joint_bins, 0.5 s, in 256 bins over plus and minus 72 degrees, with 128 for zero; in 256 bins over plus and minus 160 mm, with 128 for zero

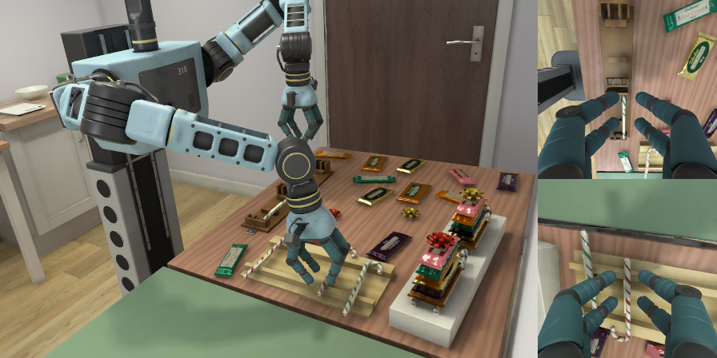R joints 101 29 -122 68 -76 60 28, 620 -207 48, 19 3 -98, -97 -13 -19, 25, tips 19 -20 131, 19 20 131, -19 20 131, -19 -20 131. L joints 136 37 -128 118 -61 70 63, 403 138 171, 0 1 -100, 100 0 0, 18, tips 18 17 131, 19 -17 131, -19 -17 131, -19 17 131. Torso joints 643. Base. Camera 924 -811 544, -51 76 -41, 85 52 -8

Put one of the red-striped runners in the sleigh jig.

124 127 127 125 127 124 127 25 128 133 128 128 120 128 128 122 128 128 134 128 109 131 134 102 155 125 130 86 128 136 128 128 120 128 128 120 128 128 136 128 128 128 128 128
